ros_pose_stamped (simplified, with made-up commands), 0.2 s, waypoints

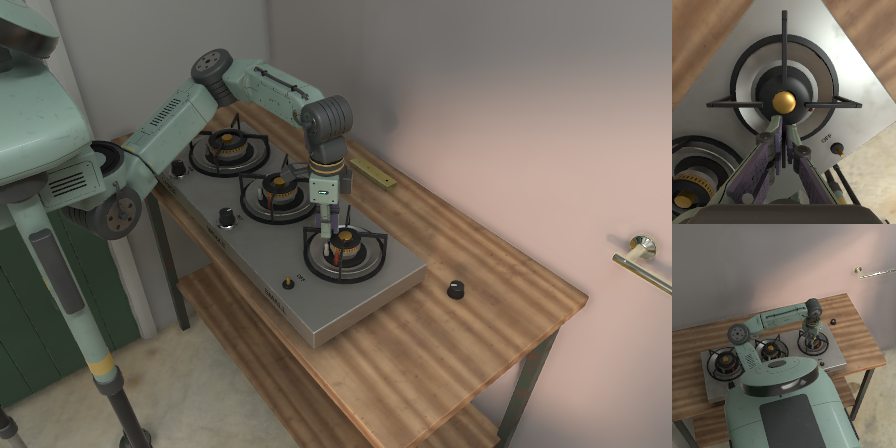R 564 -275 128, 0 0 -100, -71 -70 0, 4. Base. Camera 68 -924 840, 47 59 -65, 79 -62 1
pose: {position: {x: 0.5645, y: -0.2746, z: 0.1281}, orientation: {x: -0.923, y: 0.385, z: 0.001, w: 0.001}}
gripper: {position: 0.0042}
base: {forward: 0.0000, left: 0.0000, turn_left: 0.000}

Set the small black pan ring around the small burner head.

pose: {position: {x: 0.5644, y: -0.2746, z: 0.1281}, orientation: {x: -0.923, y: 0.384, z: 0.001, w: 0.001}}
gripper: {position: 0.0192}
